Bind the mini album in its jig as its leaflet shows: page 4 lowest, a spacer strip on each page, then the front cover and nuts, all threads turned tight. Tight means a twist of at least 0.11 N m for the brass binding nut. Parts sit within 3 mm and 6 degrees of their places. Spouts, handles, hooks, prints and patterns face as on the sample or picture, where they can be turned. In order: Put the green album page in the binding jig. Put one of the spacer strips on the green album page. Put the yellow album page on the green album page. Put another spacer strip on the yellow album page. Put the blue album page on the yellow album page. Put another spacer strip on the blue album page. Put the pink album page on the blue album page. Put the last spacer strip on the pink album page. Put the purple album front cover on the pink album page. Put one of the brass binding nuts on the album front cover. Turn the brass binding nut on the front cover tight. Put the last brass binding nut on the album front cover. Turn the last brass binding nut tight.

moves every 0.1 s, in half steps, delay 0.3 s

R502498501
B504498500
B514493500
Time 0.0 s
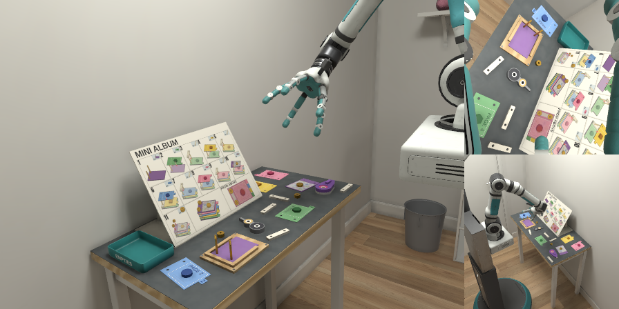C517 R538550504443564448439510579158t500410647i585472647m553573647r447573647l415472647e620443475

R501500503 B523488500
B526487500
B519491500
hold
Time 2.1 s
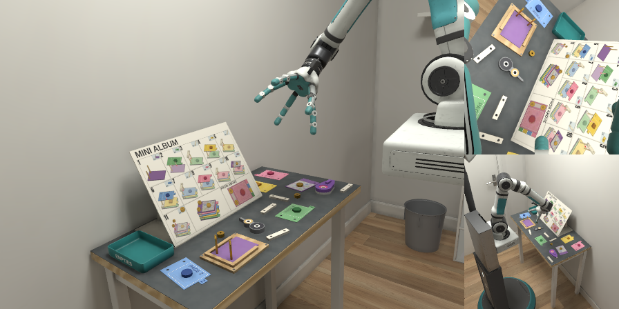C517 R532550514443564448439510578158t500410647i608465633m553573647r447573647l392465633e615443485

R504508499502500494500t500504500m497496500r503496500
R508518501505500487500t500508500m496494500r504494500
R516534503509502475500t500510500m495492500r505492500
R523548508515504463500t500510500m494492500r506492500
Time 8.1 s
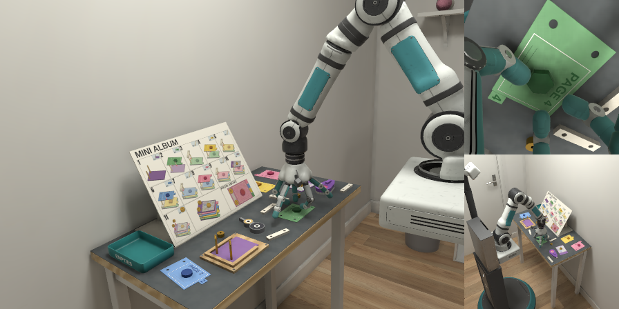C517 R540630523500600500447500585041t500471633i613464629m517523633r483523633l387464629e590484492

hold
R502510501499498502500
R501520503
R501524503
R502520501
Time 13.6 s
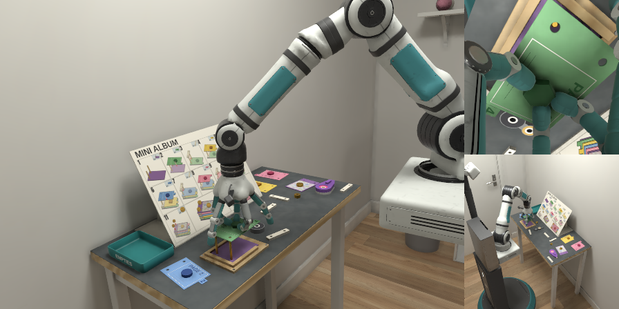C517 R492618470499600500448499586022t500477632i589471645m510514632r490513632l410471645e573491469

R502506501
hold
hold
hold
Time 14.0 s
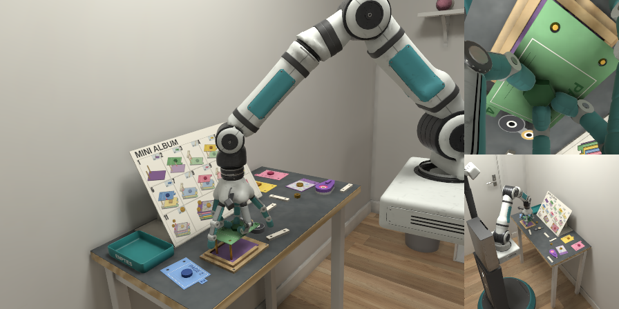C517 R492620469499600500448499585022t500477632i589471645m510514632r490513632l410471645e572492469

hold
R504504499
R504512499
R503520499
R502524501
R504524501
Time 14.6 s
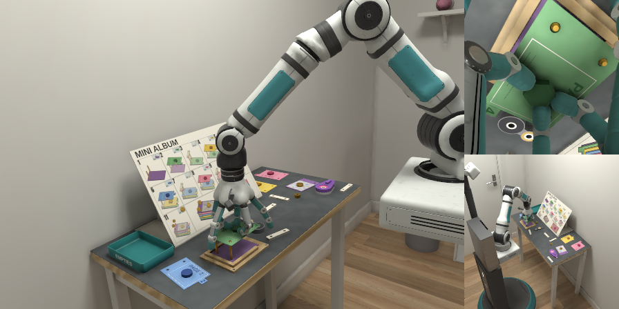C517 R492621469499600500448499585022t500477632i589471645m510514632r490513632l410471645e571492469

R504524501
R503524499
R503524499
R502520501
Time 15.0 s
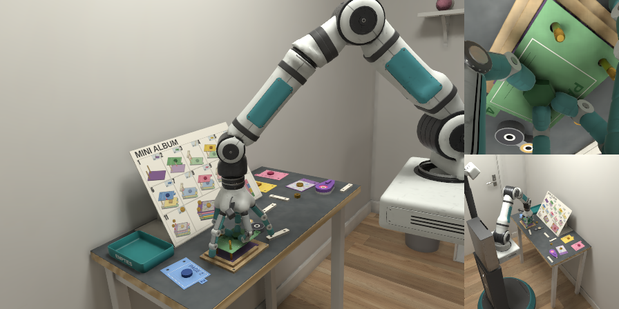C517 R492627469499600500448499585022t500477632i589471645m510514632r490513632l410471645e568495469

R502512501
R502506501
hold
hold
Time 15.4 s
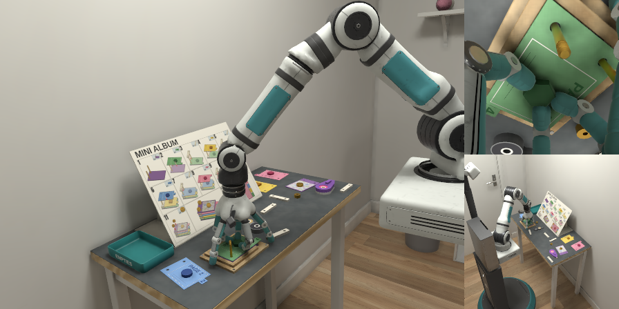C517 R492631469499600500448499585022t500477632i589471645m510514632r490513632l410471645e566497469

hold
R504496501t500502499m498498498r501499499
Rt500500501m500499500r500499500
R502494501t500499500m500501500r500501500
R502494501m501501500r499501500
R502488501t500499499m501501500
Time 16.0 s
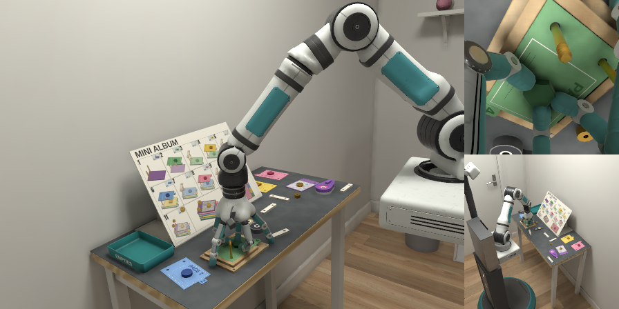C517 R492632469499600500448499585022t500477632i589471645m510514632r490514632l410471645e566497469

R506478502m501501500r499501500
R507462509500498500500t500495500i502499499m503504500r497504500l499500499
R512450521501492504500t500493500i512496493m506508500r494508500l489496494
R524450547502480511500t500495500i513496492l484495490
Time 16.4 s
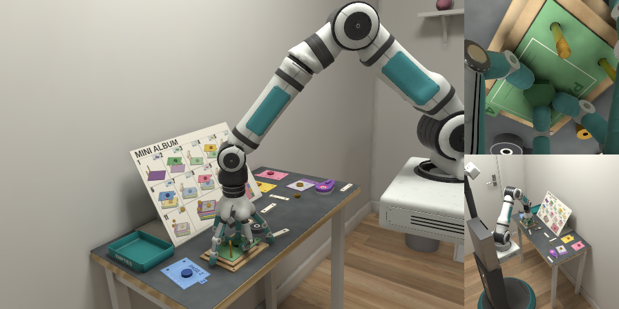C517 R492630469499600500448499585025t500475632i589471645m511515633r489515632l410471645e567496469

R537456568504466518500t500499500i513496492
R545472584510450525500t500502500i511497492l488496491
R547488589518440528500i509497494r499501500
R547496589524436523500i507498494r500501500l494498495
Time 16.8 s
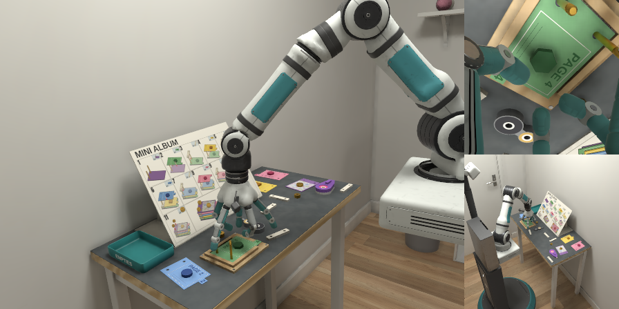C517 R496621477493600501439495579041t500469632i599468639m516522633r484522632l399467638e577488473

R544498586527436518500i505498496l496499497
R543500587528434510500
R546500591532432501500i504499496
R547498595532432492500i502499498
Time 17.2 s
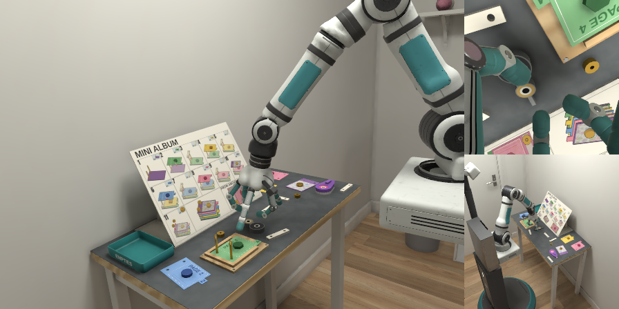C517 R504618496473596506414473544042t500471632i610464631m517523633r483523632l389464631e589482478

R547498595531432485500
R544498592523434478500
R539498586516438472500
R536498583509440469500
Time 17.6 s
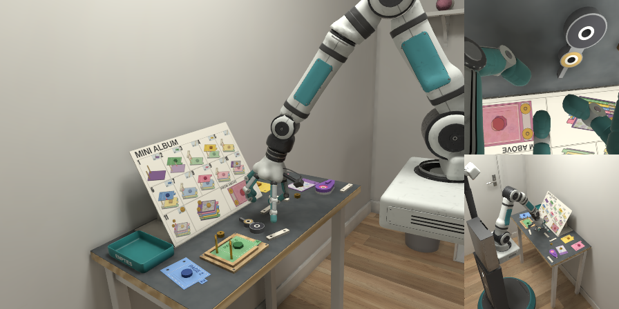C517 R513618516469594512405470491042t500471632i612464630m517523633r483523632l387463629e593480484

R538498584503438467500
R536500578498444470500
R532504566493458476500
R523520549493470483500
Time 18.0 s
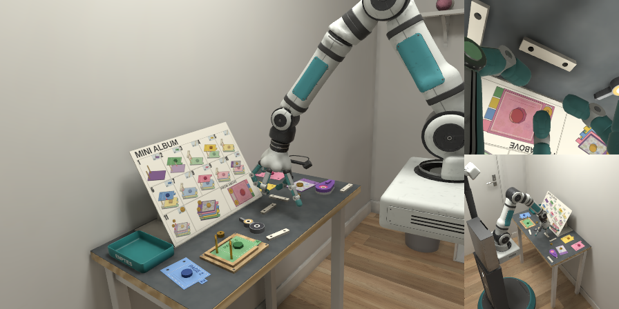C517 R522618534483598510416491446042t500471632i613463629m517523633r483523632l387464629e591483492

R516542533494478487500
R509552518494484492500
R504546508498492495500
R504528501
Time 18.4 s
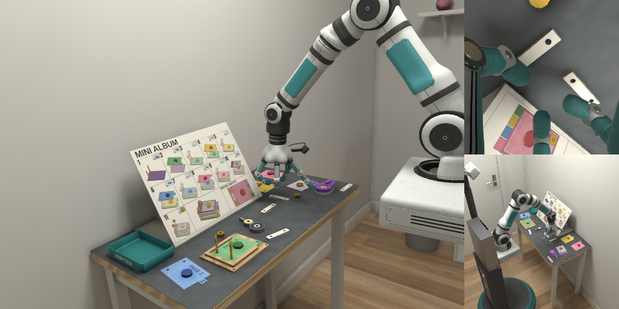C517 R528622547497600502436500424042t500471632i613463629m517523633r483523632l387464629e586489501

R503510499500500500500
hold
hold
hold
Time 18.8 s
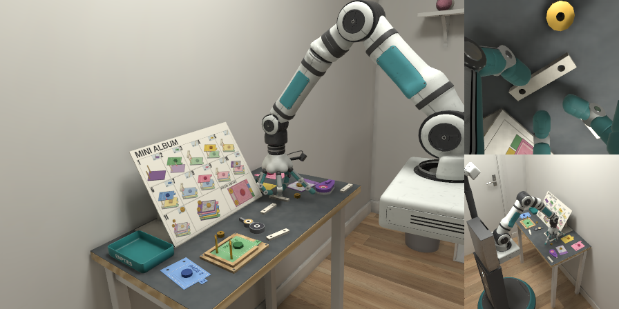C517 R529630549501600500440501420042t500471632i613463629m517523633r483523632l387464629e583493505

hold
R502508501t500504500m497497499r502497500
R504520501t500505500m496496499r503496500
R504524501t500505500m497496500
R502520501t500501500m499499500r501499500
R503512499t500503498i498501502m498498498r502498498l502501502
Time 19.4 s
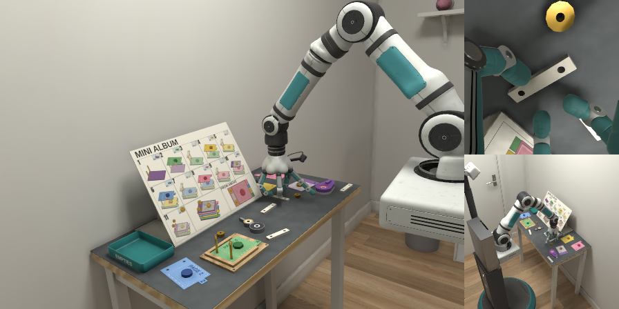C517 R529632549501600500440500420038t500473632i613463629m516522633r484522633l387464629e582494506

Rt500499500i500501500m500499500r500499500l500500499
Rt500501499m499498499r501498499l501500500
Rt500502499i498501502m498497499r502497499l503501503
Rt500500501i501499499m500500501r500500501l499499499
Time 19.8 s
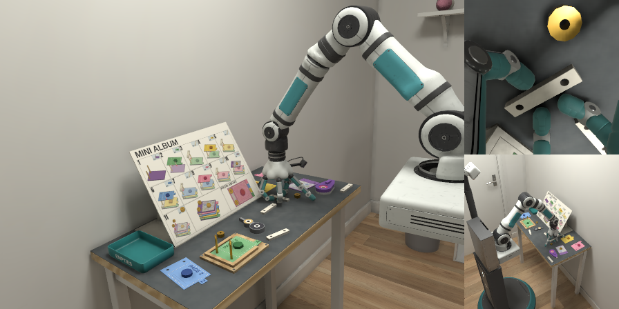C517 R529636549501600500440500420031t500477631i612463630m513519632r486519632l388464630e580496507

Rt500503501m498498501r502498501
Rm498497501r502497501
Rt500504500r503496500
Rt500504501m497496500r503496500
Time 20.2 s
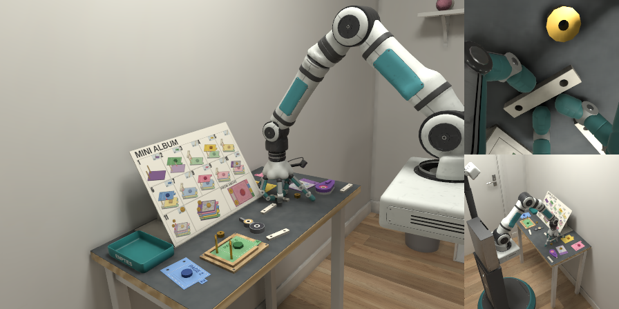C517 R529635549501600500440500420028t500478632i612464630m513517632r487518632l389464631e580496507

Rt500504501m497496500r503496500
Rt500504500m497496500r503496500
Rt500500499m499498500r503496500
R502500501t500502498m499499498r501499498
